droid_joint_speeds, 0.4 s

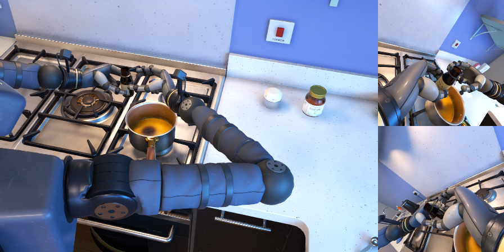R joints 6 83 -17 118 134 -3 29, 535 -268 229, 34 93 -17, 94 -34 0, 57, tips 15 10 124, 23 83 125, 7 82 126, -10 40 66, -21 39 60. L joints 98 4 -118 75 -129 -14 -52, 549 -236 192, -41 -85 -35, -90 44 -2, 30, tips 15 -22 125, 24 -66 126, 6 -67 126, -10 -43 56, -22 -42 51. Torso joints 736. Camera -414 -303 952, 71 -10 -69, -9 -99 4

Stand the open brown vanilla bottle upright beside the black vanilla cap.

[1.48, 0.03, -1.56, 0.02, -0.03, 0.19, 0.09, 0.55, 0.000, 0.010, 0.000, 0.000, -0.015, 0.000, 0.000, -0.019, 0.000, 0.000, 0.000, 0.000, 0.000, 0.000, 0.000, 0.00, 0.00, 0.00, 0.00, 0.00, 0.00, 0.00, 0.85, 0.000, 0.000, 0.000, 0.000, 0.000, 0.000, 0.000, 0.000, 0.000, 0.000, 0.000, 0.000, 0.000, 0.000, 0.000, 0.000]
